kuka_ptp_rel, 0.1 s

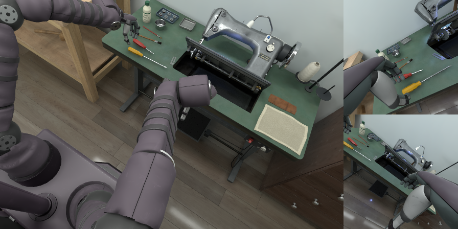R joints 0 -8 12 127 -43 33 37, 510 -237 1000, 0 0 -100, 100 0 0, 114, tips 15 -24 137, 21 109 141, 4 109 141, -13 110 136, -28 111 118. L joints 0 35 4 90 -42 23 37, 742 214 872, 0 -16 -99, -100 -6 1, 37, tips 15 -15 139, 21 -67 140, 4 -68 140, -12 -70 136, -27 -73 121. Torso joints 403. Camera 80 -315 1646, 47 16 -87, 53 -84 14

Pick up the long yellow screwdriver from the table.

L: PTP_REL {A1 0.12, A2 0.64, A3 0.09, A4 -0.70, A5 0.02, A6 0.04, A7 -0.15}
L: GRIP(37.1)
L: SET_thumb({thumb_x 0.0, thumb_y 2.0, thumb_z 0.8})
L: SET_index({index_x 0.0, index_y -1.8, index_z 0.5})
L: SET_middle({middle_x 0.0, middle_y -1.3, middle_z 0.7})
